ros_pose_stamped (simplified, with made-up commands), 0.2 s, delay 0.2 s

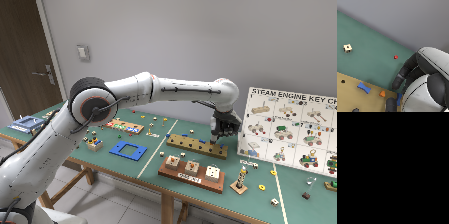R 573 -526 44, -14 5 -99, 93 -35 -15, 9, tips 24 45 154, 25 89 157, 9 61 105, -14 57 94, -30 55 84. Camera -124 -455 530, 87 19 -45, 23 -97 2
pose: {position: {x: 0.5727, y: -0.5258, z: 0.0444}, orientation: {x: -0.820, y: -0.567, z: 0.041, w: 0.060}}
gripper: {position: 0.0088}
thumb: {thumb_x: 0.0239, thumb_y: 0.0450, thumb_z: 0.1542}
index: {index_x: 0.0247, index_y: 0.0888, index_z: 0.1568}
middle: {middle_x: 0.0089, middle_y: 0.0614, middle_z: 0.1049}
ring: {ring_x: -0.0142, ring_y: 0.0569, ring_z: 0.0939}
little: {little_x: -0.0304, little_y: 0.0554, little_z: 0.0845}

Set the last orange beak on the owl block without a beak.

pose: {position: {x: 0.5756, y: -0.5191, z: 0.0381}, orientation: {x: -0.823, y: -0.564, z: 0.041, w: 0.060}}
gripper: {position: 0.0086}
thumb: {thumb_x: 0.0247, thumb_y: 0.0448, thumb_z: 0.1542}
index: {index_x: 0.0245, index_y: 0.0882, index_z: 0.1566}
middle: {middle_x: 0.0087, middle_y: 0.0617, middle_z: 0.1053}
ring: {ring_x: -0.0142, ring_y: 0.0572, ring_z: 0.0935}
little: {little_x: -0.0300, little_y: 0.0554, little_z: 0.0846}
